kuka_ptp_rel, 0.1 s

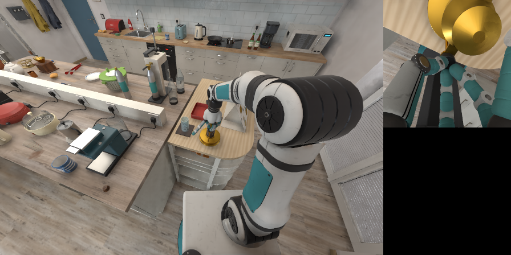R joints -7 11 115 -1 53 142, 520 57 186, 2 -1 -100, -70 -71 -1, 6, tips 0 -11 147, 111 -36 131, 7 8 147, -7 8 147, -113 -37 129. Torso joints 735. Base. Camera 19 185 777, 65 -2 -76, -2 -100 0

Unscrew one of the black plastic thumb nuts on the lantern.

PTP_REL {A1 0.04, A2 0.08, A3 0.28, A4 -0.03, A5 -0.58, A6 7.36}
GRIP(5.4)
